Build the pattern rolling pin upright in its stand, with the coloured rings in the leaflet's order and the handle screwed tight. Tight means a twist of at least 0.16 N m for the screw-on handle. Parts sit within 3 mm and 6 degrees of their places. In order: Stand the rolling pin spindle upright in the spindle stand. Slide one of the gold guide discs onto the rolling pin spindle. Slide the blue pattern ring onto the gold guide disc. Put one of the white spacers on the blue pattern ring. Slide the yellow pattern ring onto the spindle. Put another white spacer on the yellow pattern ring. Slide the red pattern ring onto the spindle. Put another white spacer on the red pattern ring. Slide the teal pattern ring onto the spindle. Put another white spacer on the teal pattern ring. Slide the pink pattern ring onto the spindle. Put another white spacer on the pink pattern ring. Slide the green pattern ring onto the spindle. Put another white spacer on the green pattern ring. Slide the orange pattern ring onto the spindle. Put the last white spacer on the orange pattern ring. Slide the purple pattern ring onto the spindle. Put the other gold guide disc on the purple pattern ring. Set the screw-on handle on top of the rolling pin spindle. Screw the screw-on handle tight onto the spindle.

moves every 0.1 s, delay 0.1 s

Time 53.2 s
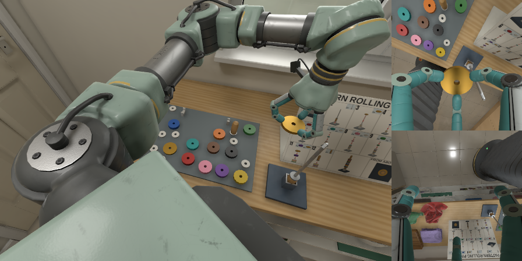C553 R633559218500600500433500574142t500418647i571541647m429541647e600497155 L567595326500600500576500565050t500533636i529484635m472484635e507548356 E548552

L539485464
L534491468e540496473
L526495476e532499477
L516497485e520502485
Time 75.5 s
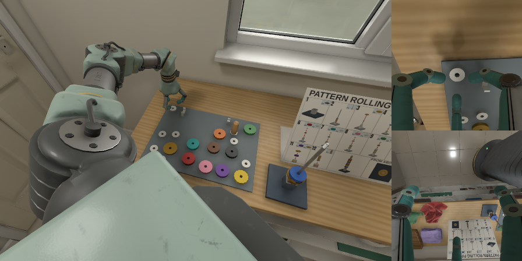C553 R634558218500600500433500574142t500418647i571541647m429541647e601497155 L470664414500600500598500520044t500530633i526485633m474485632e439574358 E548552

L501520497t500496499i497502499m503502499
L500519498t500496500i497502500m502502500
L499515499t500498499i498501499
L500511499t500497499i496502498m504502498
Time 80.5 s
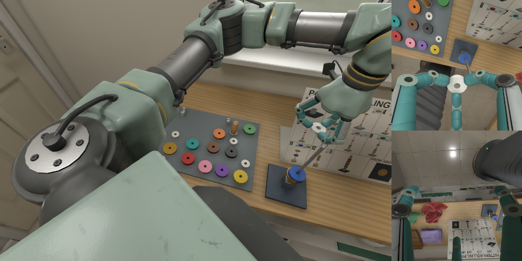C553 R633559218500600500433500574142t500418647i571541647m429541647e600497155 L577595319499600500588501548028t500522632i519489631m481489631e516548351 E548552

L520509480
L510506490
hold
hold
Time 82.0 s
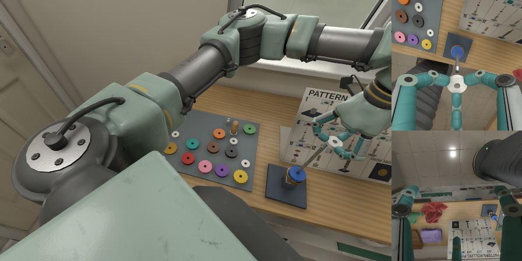C553 R633559218500600500433500574142t500418647i571541647m429541647e600497155 L582598314499600500588500548028t500522632i519489631m481489631e521550347 E548552

hold
L498502505
L499506509
L499511510
L499515507
L498518504
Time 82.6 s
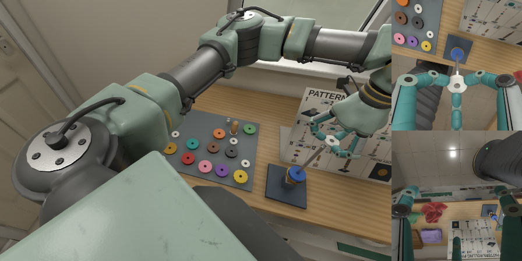C553 R633559218500600500433500574142t500418647i571541647m429541647e600497155 L582601316499600500588500548028t500522632i519489631m481489631e520552348 E548552

L498520502
L498523500
L498528499
L498537500e500531497
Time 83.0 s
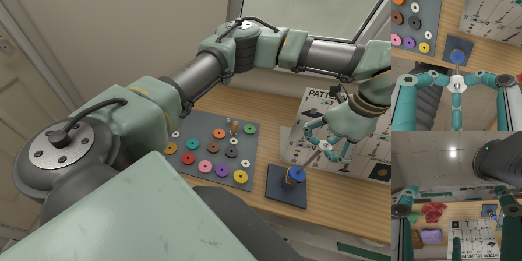C553 R633559218500600500433500574142t500418647i571541647m429541647e600497155 L582608317499600500588500548028t500522632i519489631m481489631e520555348 E548552

L498544500e500534496
L498540500e499531496
L499530500t500497499i496503498m504502498
L499517500t500499499i499501499m501501499
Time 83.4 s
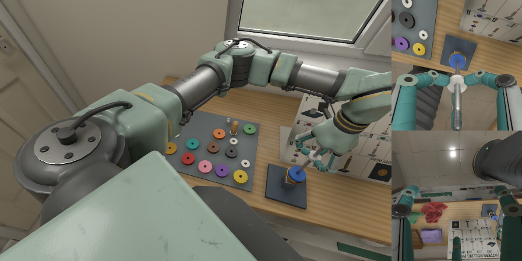C553 R633559218500600500433500574142t500418647i571541647m429541647e600497155 L582622317499600500588501548028t500522632i519489631m481489631e519567347 E548552

Lt500501500i501500500m499500500
Lt500502500i502499500m498499500
Lt500503500i503498500m497498500
Lm498499500
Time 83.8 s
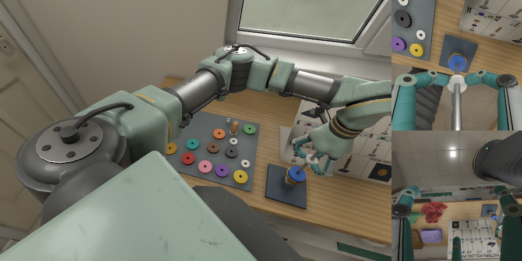C553 R633559218500600500433500574142t500418647i571541647m429541647e600497155 L582625317499600500588500548032t500525632i521488632m480488631e519568347 E548552

Lt500502500
Lm499499500
Li501500501m498499501
hold
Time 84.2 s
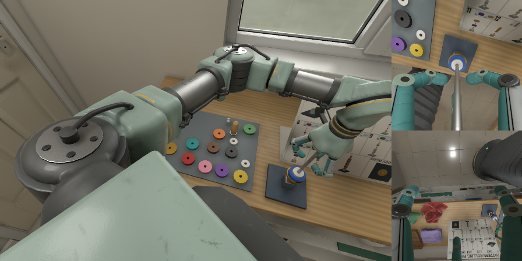C553 R633559218500600500433500574142t500418647i571541647m429541647e600497155 L582625317499600500588500548037t500526632i523487632m477486632e519568347 E548552

hold
L497493501t500507503i507496504m493496504
L494488502t500510507i511494508m489494508
L486483508t500510508
L475484513t500506505
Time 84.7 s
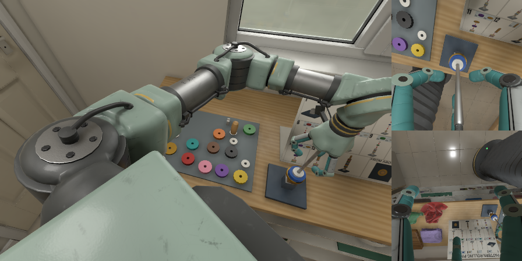C553 R633559218500600500433500574142t500418647i571541647m429541647e600497155 L581622318500600500588500548057t500536638i532482639m468481639e518566348 E548552

L462489520t500504503
L452498524t500501501
L449514521500505500500t500501500
L451530514500511500500t500499499
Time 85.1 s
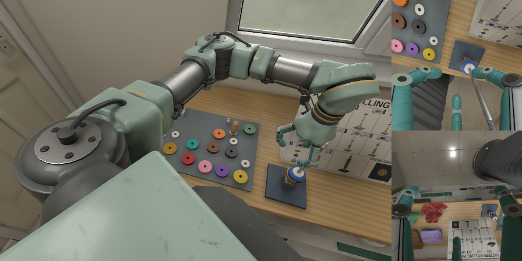C553 R633559218500600500433500574142t500418647i571541647m429541647e600497155 L568621325500600500588500547061t500538641i534481640m466480640e505566356 E548552

L455544505500515500500
L459551500500517500500t500501500
L461554497500517500500
L463555496500517500500
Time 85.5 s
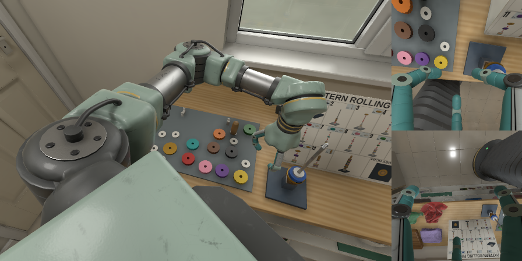C553 R633559218500600500433500574142t500418647i571541647m429541647e601497155 L554636326500600501595500530062t500539641i534481640m466480640e492574359 E548552

L465554496499517500500e472531498
L469551497499517500500e475530496
L475547498500512500500
L481542499500507500500
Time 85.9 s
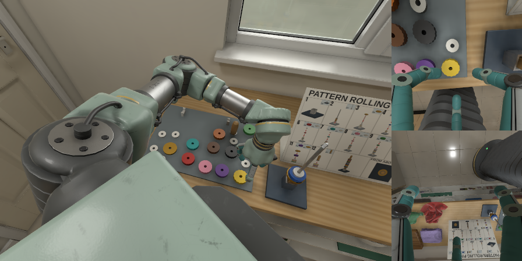C553 R633559218500600500433500574142t500418647i571541647m429541647e601497155 L544654324500600500599500512062t500539641i534481640m466480640e483584358 E548552

L488533499
L493524499
L496513499
hold
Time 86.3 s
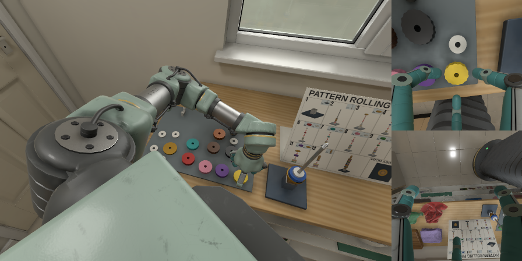C553 R634559218500600500433500574142t500418647i571541647m429541647e601497155 L541664324500600500600500510062t500539641i534481640m466480640e481589356 E548552

hold
hold
L499505500
L499511500
L499516500500500499500
